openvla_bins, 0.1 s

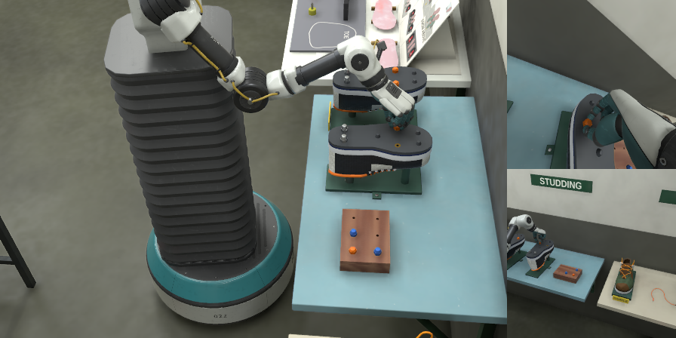R 376 -116 1720, 9 70 71, 87 29 -40, 3, tips 15 34 124, 16 60 125, 7 44 64, -10 41 58, -21 40 52. Base. Camera 1338, -8 -71 -70

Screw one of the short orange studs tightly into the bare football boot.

127 128 128 132 156 156 0 128 128 128 128 128 128 128 128 128 128 128 128 128 128 128 128 128 128
